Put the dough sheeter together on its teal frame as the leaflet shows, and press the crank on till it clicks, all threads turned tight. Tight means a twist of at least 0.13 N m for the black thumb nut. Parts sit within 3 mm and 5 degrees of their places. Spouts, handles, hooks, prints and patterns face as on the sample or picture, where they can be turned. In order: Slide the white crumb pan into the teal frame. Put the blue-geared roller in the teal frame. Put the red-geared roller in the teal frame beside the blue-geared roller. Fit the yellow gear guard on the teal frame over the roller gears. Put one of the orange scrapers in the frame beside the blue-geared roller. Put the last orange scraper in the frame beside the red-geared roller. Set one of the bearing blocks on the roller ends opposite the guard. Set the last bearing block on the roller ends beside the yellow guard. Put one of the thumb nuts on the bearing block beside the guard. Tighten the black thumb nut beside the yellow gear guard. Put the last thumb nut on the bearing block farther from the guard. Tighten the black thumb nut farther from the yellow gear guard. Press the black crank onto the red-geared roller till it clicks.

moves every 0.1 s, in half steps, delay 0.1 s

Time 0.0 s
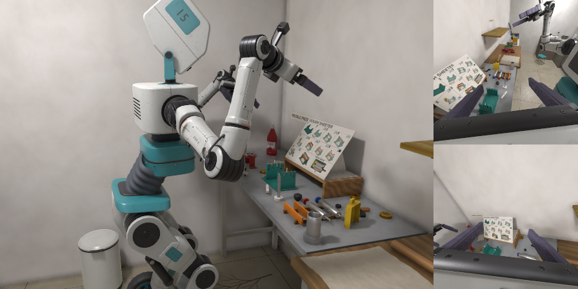C514 R565514502565535567554541426128e502561440 L531545615536544418413482453128e453565687

hold
B501500495
B504500483
B508500468
R500502498 L502500498 B511500453
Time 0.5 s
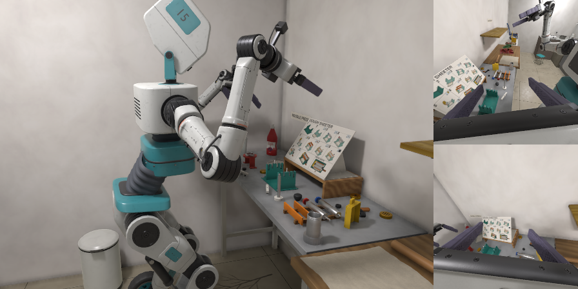C514 R564513498568535565551541425128e500561439 L534545612533544417412482456128e457565687

B514499441
R500500498 L500500498 B516499434
R500500498 B516499432
B515499433
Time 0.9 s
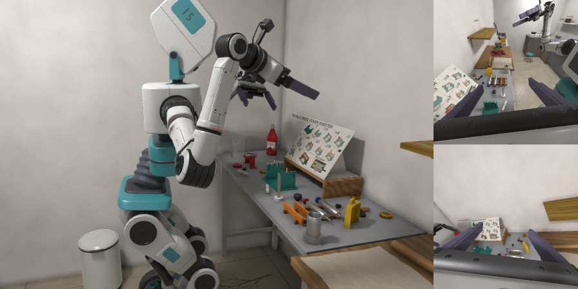C514 R557514477578535552537541416128e484561432 L548545595517544412405482473128e483565683

L500500500 B514499438
B512499448
B509500462
B506500477
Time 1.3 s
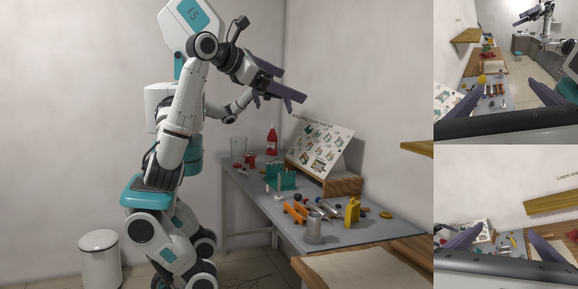C514 R546514459586535537521541411128e466561427 L558545576501544410402482490128e512565673

R502498502 B502500489
R504500502 L500500504 B500500486
R500500500 L498498502 B499500471
B500500459
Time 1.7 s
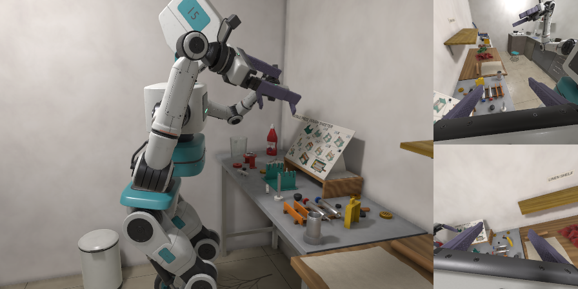C514 R542514454588535532517541410128e459561426 L560545571496544410402482495128e519565670

L500500496 B500500461
B500500474
hold
L500500502
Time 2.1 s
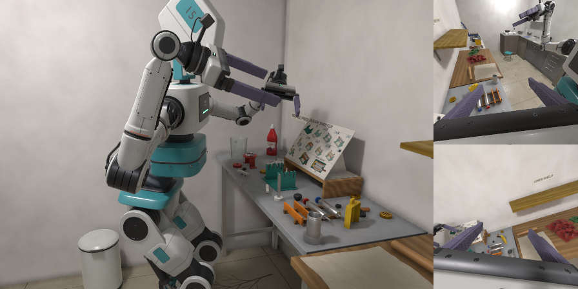C514 R530514445591535523508541409128e444561426 L560545560488544411402482505128e531565661

R502500502
hold
hold
L502506514502496500460
